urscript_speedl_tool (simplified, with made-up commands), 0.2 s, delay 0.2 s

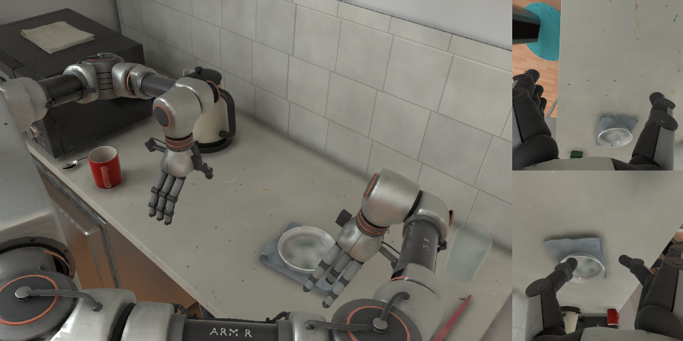R 187 746 642, -20 97 16, -63 0 -78, 63, tips 0 -41 145, 23 102 130, 0 40 146, -23 103 129. L -156 729 837, 1 100 0, 55 0 83, 126, tips 0 89 136, 23 -87 139, 0 -87 138, -23 -87 139. Base. Camera 857, 1 61 79, 100 -1 0

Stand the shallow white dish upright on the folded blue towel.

right: speedl(in_tool([-0.002, 0.003, -0.001, 0.00, 0.00, 0.00]), a=5)
right: rq_move(122)
right: set_thumb([0.000, 0.000, 0.000])
right: set_index([0.000, 0.000, 0.000])
right: set_middle([0.000, 0.000, 0.000])
right: set_ring([0.000, 0.000, 0.000])
left: speedl(in_tool([0.000, 0.000, 0.000, 0.00, 0.00, 0.00]), a=5)
left: rq_move(0)
left: set_thumb([0.000, 0.000, 0.000])
left: set_index([0.000, 0.000, 0.000])
left: set_middle([0.000, 0.000, 0.000])
left: set_ring([0.000, 0.000, 0.000])
set_base([0.000, 0.000, 0.00])
